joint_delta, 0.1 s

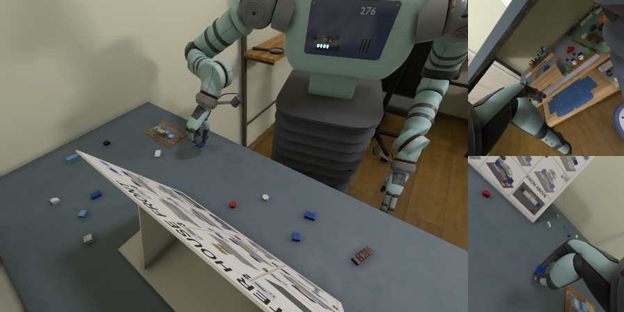R joints -6 57 -12 143 48 -104 100, 332 -325 844, 0 0 -100, 92 -38 0, 4, tips 13 27 104, 13 50 105, 6 38 53. L joints -41 19 -17 118 2 -37 31, 174 250 641, 0 0 -100, -100 0 0, 81, tips 13 10 103, 18 -89 104, 3 -90 105. Torso joints 243. Base. Camera 777 -2 1286, -66 -31 -68, -40 92 -4

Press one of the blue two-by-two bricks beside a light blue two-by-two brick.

R370588621469497699390496t501514496i502487496m500500500 L500500500500500499500500 B500500500
